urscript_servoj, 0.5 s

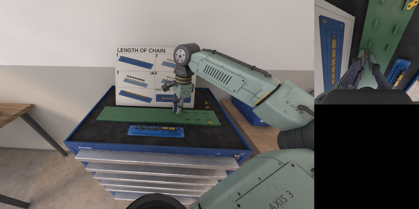R joints 75 114 -69 107 119 -102 120, 629 -112 27, -1 0 -100, -99 -16 1, 9. Torso joints 570. Base. Head -1 37. Camera 243 -2 354, 80 -2 -60, -2 -100 0
servoj([1.3168, 1.9814, -1.2027, 1.8630, 2.0830, -1.7788, 2.0885])
rq_move(236)
set_torso([0.570])
set_base([0.000, 0.000, 0.0000])
set_head([-0.0202, 0.6482])

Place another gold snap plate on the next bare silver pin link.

servoj([1.3278, 1.9712, -1.2048, 1.8465, 2.0689, -1.7880, 2.0595])
rq_move(238)
